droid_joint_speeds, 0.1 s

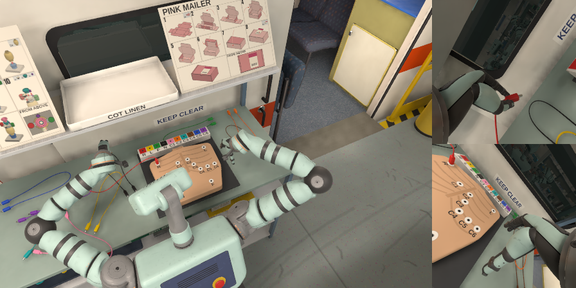R joints 76 138 -27 134 -85 69 -158, 441 -317 132, 0 0 -100, 100 0 0, 81, tips 13 -10 103, 18 89 104, 3 90 105. L joints 114 69 -61 112 74 -92 88, 677 150 153, 48 10 -87, -87 16 -47, 2, tips 12 -28 104, 13 -47 105, 6 -38 53. Torso joints 56. Base. Camera -223 49 1096, 58 -27 -76, -44 -90 -2

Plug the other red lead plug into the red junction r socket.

[-0.01, -0.01, 0.01, -0.01, 0.00, 0.00, 0.00, 0.00, 0.000, 0.000, 0.000, 0.000, 0.000, 0.000, 0.000, 0.000, 0.000, 0.22, -0.66, -0.14, -0.41, -0.05, 0.05, -0.94, 1.00, 0.000, 0.000, 0.000, 0.000, 0.000, 0.000, 0.000, 0.000, 0.000, -0.001, 0.000, 0.000, 0.00]
